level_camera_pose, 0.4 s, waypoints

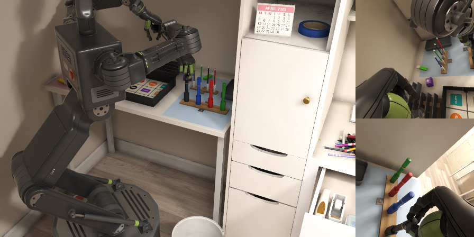R 40 865 1672, 0 100 0, 60 0 -80, 3, tips 20 37 123, 23 54 124, 6 56 124, -9 41 58, -21 40 52. L -115 761 1862, 0 100 0, -98 0 -17, 8, tips 15 -30 124, 15 -63 125, 6 -44 75, -10 -40 66, -22 -39 59. Base. Camera 1006, 0 55 84, 100 0 0
R510716668500600500560500420003t500500500i500500500m500500500r500500500l500500500 L471690716500600500402500483008t500500500i500500500m500500500r500500500l500500500 B500500500

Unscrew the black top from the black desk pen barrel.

R510716667500600500600500504000t493526487i498488495m500490494r499501499l500501499 L471690715500600500402500483008t499500500i499499500m500499499r500500499
